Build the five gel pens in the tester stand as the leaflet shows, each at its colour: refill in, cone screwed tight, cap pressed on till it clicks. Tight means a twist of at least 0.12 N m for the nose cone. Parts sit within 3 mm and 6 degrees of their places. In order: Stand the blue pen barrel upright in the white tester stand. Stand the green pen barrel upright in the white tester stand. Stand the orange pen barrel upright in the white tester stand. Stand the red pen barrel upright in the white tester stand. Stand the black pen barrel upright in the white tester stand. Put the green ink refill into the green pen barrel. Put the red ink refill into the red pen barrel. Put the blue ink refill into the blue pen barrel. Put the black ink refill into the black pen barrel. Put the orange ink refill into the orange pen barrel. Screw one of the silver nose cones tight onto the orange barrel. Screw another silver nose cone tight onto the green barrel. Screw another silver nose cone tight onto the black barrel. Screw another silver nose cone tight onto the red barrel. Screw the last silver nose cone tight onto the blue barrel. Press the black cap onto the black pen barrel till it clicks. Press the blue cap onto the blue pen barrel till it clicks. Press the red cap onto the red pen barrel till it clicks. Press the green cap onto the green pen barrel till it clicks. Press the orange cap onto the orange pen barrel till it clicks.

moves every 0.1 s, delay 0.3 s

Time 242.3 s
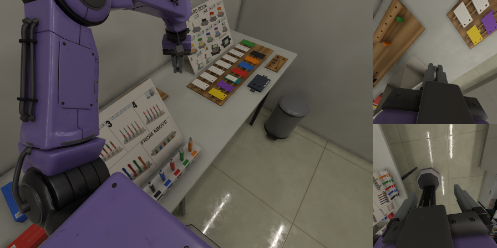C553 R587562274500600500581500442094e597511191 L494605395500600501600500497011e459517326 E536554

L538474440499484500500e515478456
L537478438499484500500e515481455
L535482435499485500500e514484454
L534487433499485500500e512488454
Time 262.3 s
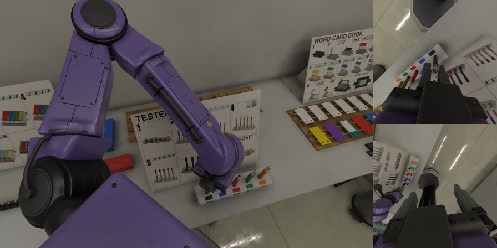C553 R587562274500600500581500442094e597511191 L518634295501600500412501548021e459540341 E536554

L500500500500430500500
L500500500500431500500e509477483
L500499500500431500500
L500499500500431500500e510476480
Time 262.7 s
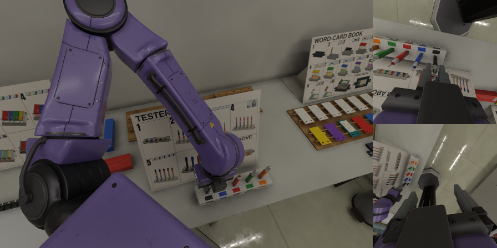C553 R587562274500600500581500442094e597511191 L518634295500600500407500463021e462531336 E536554

L500500500500431500500
L500500500500431500500
L500500500500431500500e513476471
L500499500500431500500
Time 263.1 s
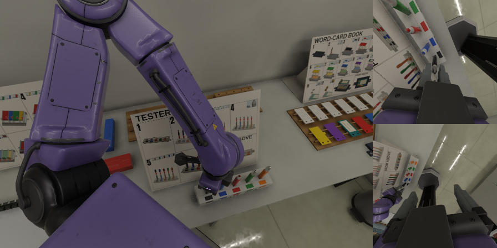C553 R587562274500600500581500442094e597511191 L518634295500600500470500405021e466522329 E536554

L500500500499431500500
L500500500500431500500e514480464
L500500500500431500500
L500499500500431500500
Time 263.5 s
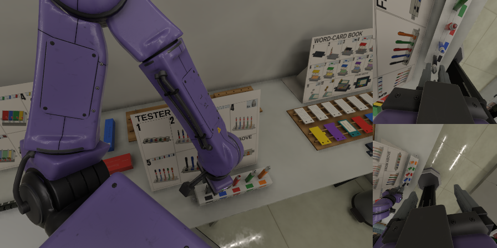C553 R587562274500600500581500442094e597511191 L518634295500600500554500416021e471513319 E536554

L500499500500431499500e512488466
L500500500500431500500
L500500500500432500500
L500500501500432500500
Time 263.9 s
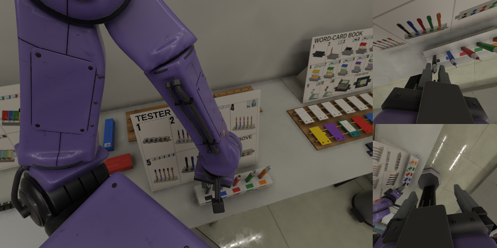C553 R587562274500600500581500442094e597511191 L518634295500600500599500489021e477506305 E536554

L500500500500439500500
L500500500500460500500
hold
hold
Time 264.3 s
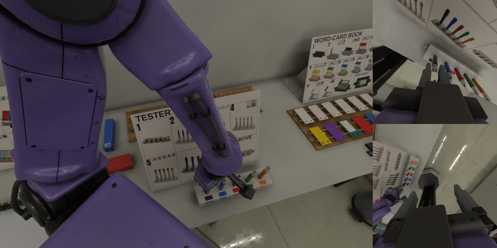C553 R587562274500600500581500442094e597511191 L518634295500600500572500569021e481503293 E536554

hold
L500500500500524500479e495501513
L500500499500548500500
L500500499500564500500
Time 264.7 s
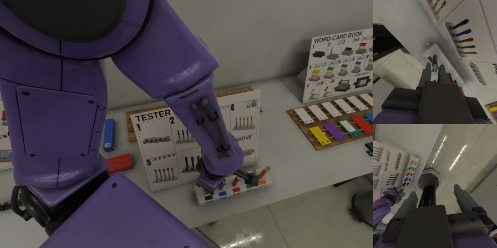C553 R587562274500600500581500442094e597511191 L518634295500600500553500585021e483503289 E536554

L499500500500566500500e489505530
L499500500500566500500
L500500500500566500500
L500500500500567500500e487512536
